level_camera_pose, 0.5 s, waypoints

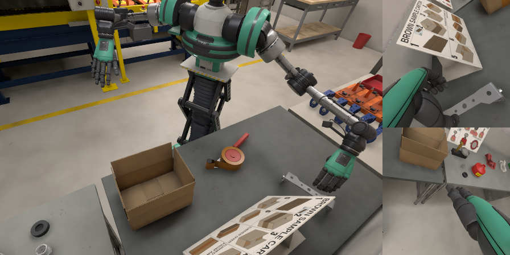R -311 473 805, 1 98 21, -8 21 -97, 29, tips 55 104 74, 27 143 97, 4 153 102, -18 147 95, -39 122 86. L 532 640 405, 0 100 0, 67 0 74, 56, tips 15 -11 124, 21 -82 125, 4 -83 125, -12 -83 121, -27 -85 109. Base. Camera 796, 5 70 71, 100 -7 0
R422618451501598521492521403029t500500500i500500500m500500500r500500500l500500500 L633660351500600500567500574056t500500500i500500500m500500500r500500500l500500500 B500500500

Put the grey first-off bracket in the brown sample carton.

Rm500499501l500499501 L632685351500600500567500574052t500498500i500502500m500502500r500502500l500501500
